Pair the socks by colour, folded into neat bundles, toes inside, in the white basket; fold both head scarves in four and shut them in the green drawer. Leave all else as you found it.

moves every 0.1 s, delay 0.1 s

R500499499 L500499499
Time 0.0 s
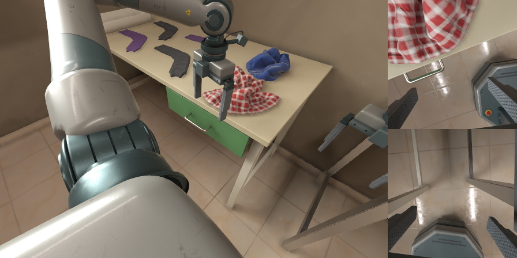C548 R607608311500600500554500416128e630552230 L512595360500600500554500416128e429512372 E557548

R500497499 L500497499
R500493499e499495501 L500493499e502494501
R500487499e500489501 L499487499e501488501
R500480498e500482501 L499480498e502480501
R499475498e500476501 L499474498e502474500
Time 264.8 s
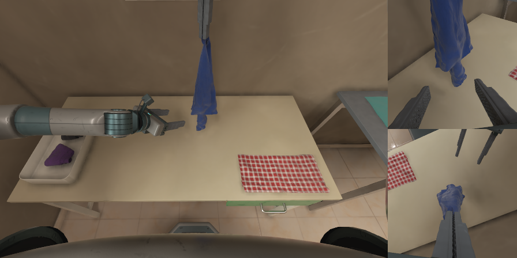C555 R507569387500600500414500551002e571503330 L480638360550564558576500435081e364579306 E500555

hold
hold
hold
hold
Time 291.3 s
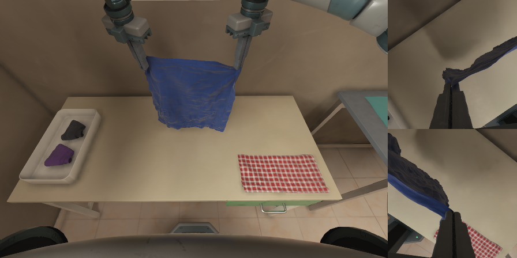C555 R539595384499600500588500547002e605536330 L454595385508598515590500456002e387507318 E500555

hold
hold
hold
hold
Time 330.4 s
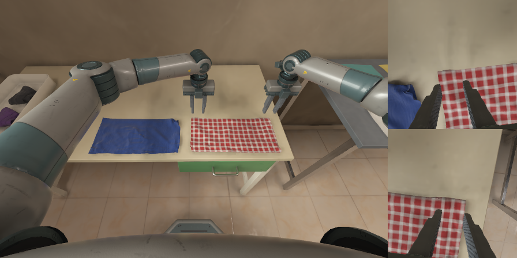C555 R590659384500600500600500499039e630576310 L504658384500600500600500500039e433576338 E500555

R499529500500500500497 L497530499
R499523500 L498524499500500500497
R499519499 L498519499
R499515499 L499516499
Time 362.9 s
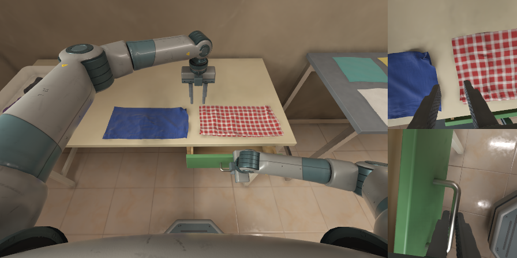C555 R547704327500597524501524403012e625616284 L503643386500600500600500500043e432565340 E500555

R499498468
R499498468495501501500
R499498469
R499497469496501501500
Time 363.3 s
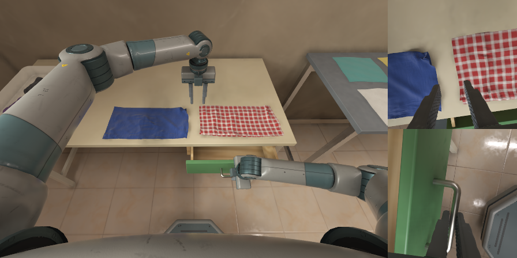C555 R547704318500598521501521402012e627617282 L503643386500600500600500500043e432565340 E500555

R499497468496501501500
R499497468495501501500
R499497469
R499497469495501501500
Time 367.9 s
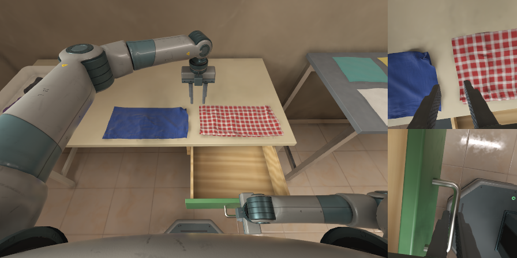C555 R548703275500600505501505400012e631622266 L503643387500600500600500500043e432565341 E500555

R499496484
R499497484497501500500
R499497484
R499497484
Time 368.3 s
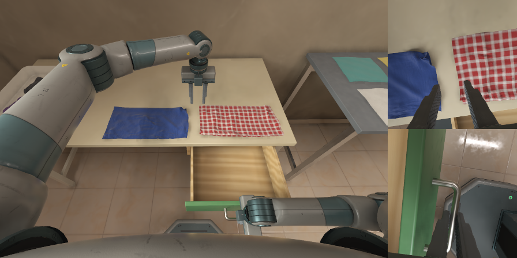C555 R548703273500600504501504400012e631622265 L503643387500600500600500500043e432565341 E500555

R499496484497501500500
R499496484
R499496485497501500500
R499496485497501501500
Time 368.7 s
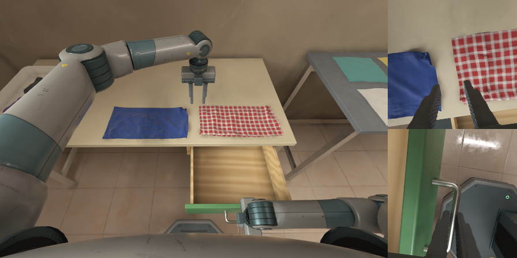C555 R548703270500600503501503400012e631623264 L503643387500600500600500500043e432565341 E500555

R499496484
R499496484496501501500
R499496484
R499496484
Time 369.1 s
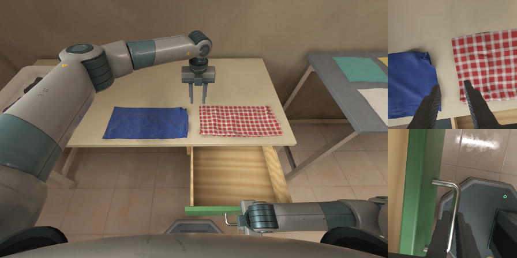C555 R548703268500600502501502400012e631623263 L503643387500600500600500500043e432565341 E500555

R499496484497501500500
R499496484
R499496485
hold
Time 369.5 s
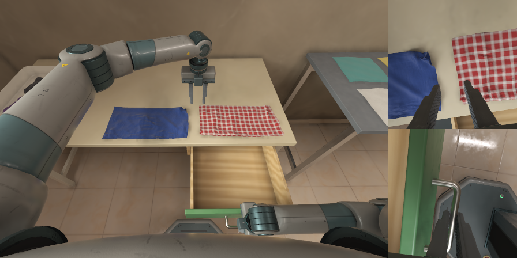C555 R548703265500600501501501400012e631623262 L503643387500600500600500500043e432565341 E500555

hold
hold
hold
R499497492497501500510
R499497491497501500514
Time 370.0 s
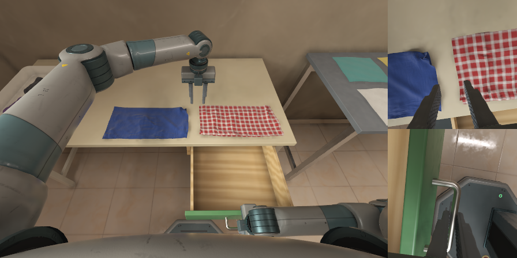C555 R548703264500600501501501400012e631624261 L503643387500600500600500500043e432565341 E500555

hold
R499497497 L499499499501501500500
R501485498497501500500e504493509
R503472498495501500500
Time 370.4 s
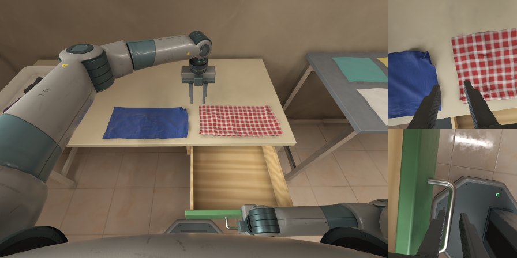C555 R548703263500600499501499400026e631624262 L503643387500600500600500499043e432566341 E500555

R508466497491501500500 L499498498500500500500
R511467496489500500500 L499498498
R514472498487500500500
R514473498486500500500 L499499498
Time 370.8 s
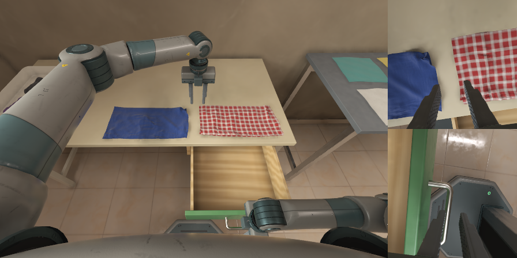C555 R550694262499600491500491400026e634619265 L503643387500600500600500499043e432566341 E500555

R515471500484499500500 L495499494
R514467502483498500500 L491499489
R515464503482497499500 L488499486
R514464506483496499500 L487499484
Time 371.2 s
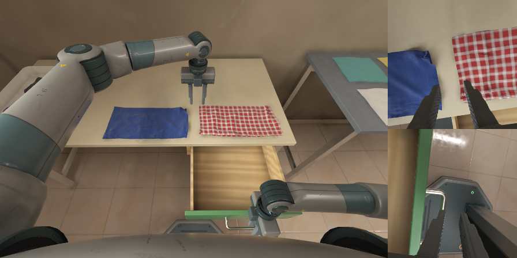C555 R555685262499597474501474403026e638611270 L502643386500600500600500499043e430566341 E500555

R510468518489494500500 L486501482
R505473530496491501503 L485502480
R502477541502488501500 L484504478
R500478544505487501500 L482504478
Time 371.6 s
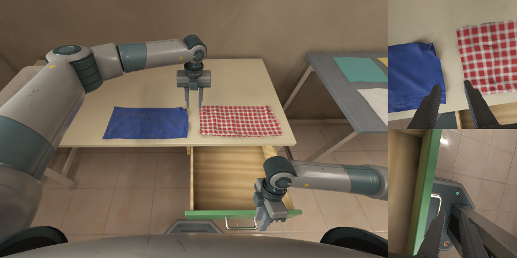C555 R559676266501592461505461408026e640604277 L499643381500600500600500499043e423566340 E500555

R500479546506487501500 L482504477
R500479547506487501503 L482504477
R501479547506487501500e492483528 L483504477
R500480544506488501500 L484504478
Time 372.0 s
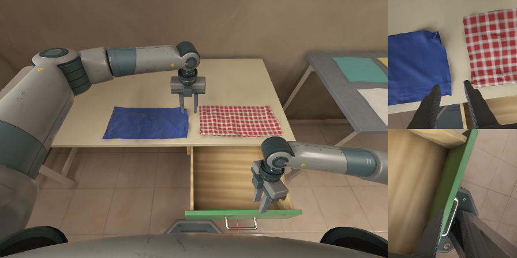C555 R559668282505594467521467408032e638601285 L493645374500600500600500499043e416567338 E500555

R500485531505491500500 L488503484
R499492517503495500500
hold
R500498501 L499499498
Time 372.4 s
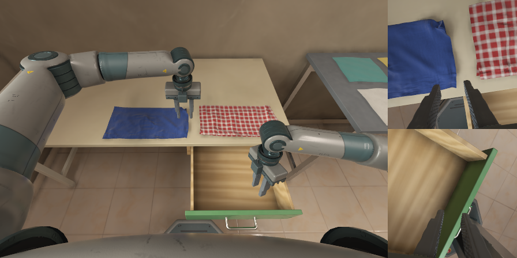C555 R559663293508596473531472409032e636596292 L489646368500600500600500499043e410568337 E500555

hold
hold
R493497519502493501500 L496500495
R487494540503486502503 L492502490
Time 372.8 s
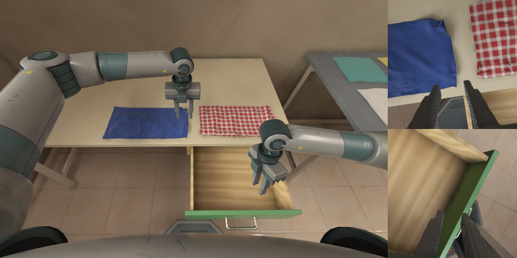C555 R559663294508596473531472409032e636596292 L489646368500600500600500499043e410568337 E500555

R481492557504480503500 L490503487
R479491563504479504500 L488504486
R479491564505478504500 L488504485
R480491564505478504503 L489504484
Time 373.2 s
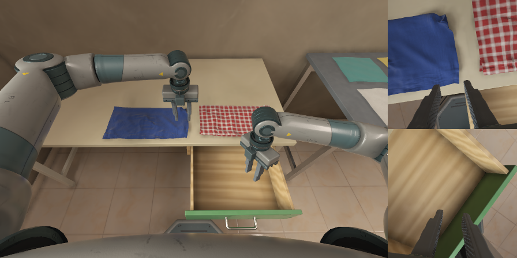C555 R555661309509597478548476416035e630595301 L486647365500600500600500499043e407568336 E500555

R480491563506477504500 L490503484
R480491564506478504500 L489503485
R480491564506478504500 L490503485
R480491564505478504503 L489504485
